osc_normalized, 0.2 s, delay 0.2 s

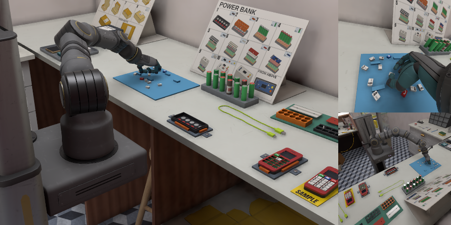R 561 407 14, 31 37 -88, 76 -65 0, 7, tips 15 26 91, 15 53 91, 5 36 62. Base. Camera -417 -909 640, 57 70 -44, 77 -63 0

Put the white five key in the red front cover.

[0.003, 0.001, -0.004, 0.000, 0.000, 0.000, 0.84, 0.000, 0.000, 0.000, 0.000, 0.000, 0.000, 0.000, 0.000, 0.000, 0.000, 0.000, 0.000]
